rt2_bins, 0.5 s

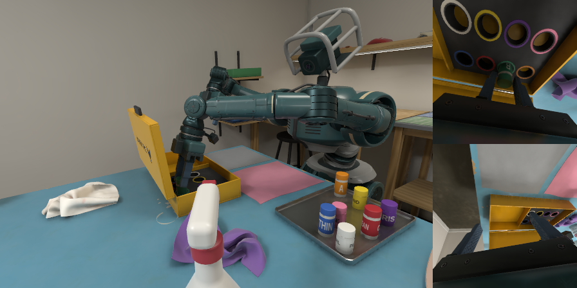R 466 -185 167, 46 21 -86, -43 90 0, 100. L 657 91 64, 34 3 -94, -7 100 0, 35. Base. Camera 792 669 338, -38 -88 -29, -91 41 -6

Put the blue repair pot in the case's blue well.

0 128 128 128 128 128 128 23 118 141 160 128 127 133 174 128 128 128
